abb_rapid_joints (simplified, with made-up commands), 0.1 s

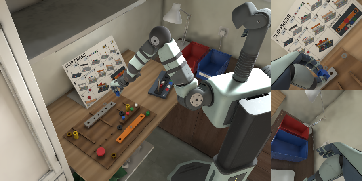R joints 171 67 44 118 79 -12 -45, 428 -349 317, 0 0 -100, 100 0 0, 81, tips 13 -10 103, 18 89 104, 3 90 105, -11 90 102. L joints 150 17 -37 123 -5 14 2, 412 471 135, 0 0 -100, -78 -63 0, 13, tips 13 -27 104, 20 -53 105, 5 -52 105, -8 -36 46. Torso joints 756. Base. Camera -575 668 1091, 69 -21 -69, -30 -95 0
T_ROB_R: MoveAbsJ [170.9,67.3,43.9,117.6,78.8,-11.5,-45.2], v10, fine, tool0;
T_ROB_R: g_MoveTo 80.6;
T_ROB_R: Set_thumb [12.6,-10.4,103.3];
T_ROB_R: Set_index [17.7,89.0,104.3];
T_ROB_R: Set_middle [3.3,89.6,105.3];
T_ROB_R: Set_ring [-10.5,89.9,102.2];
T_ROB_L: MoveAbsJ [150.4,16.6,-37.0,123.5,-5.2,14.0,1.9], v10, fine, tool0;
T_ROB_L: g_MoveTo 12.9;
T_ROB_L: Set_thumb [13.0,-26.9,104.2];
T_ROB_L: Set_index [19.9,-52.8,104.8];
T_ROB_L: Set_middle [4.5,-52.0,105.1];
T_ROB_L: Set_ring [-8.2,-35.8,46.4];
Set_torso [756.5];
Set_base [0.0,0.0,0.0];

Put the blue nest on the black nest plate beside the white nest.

T_ROB_R: MoveAbsJ [170.9,67.4,43.9,117.6,78.8,-11.6,-45.3], v10, fine, tool0;
T_ROB_L: MoveAbsJ [149.6,7.6,-28.3,126.9,0.5,13.6,14.6], v400, fine, tool0;
T_ROB_L: g_MoveTo 0.0;
T_ROB_L: Set_thumb [14.5,-43.8,98.5];
T_ROB_L: Set_index [18.8,-45.2,102.3];
T_ROB_L: Set_middle [4.4,-42.7,101.1];
Set_base [0.1,0.0,0.0];
